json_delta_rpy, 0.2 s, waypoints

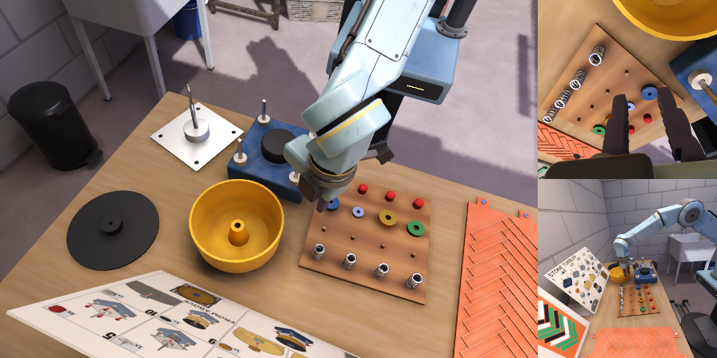R 702 15 123, 0 0 -100, -51 -86 0, 27. Base. Camera 1013 39 605, -54 -20 -82, -38 93 3

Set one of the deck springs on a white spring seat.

{"arm": {"position": {"x": 37.6, "y": 23.4, "z": -32.0}, "rotation": {"roll": 0.0, "pitch": 0.0, "yaw": -11.0}}}
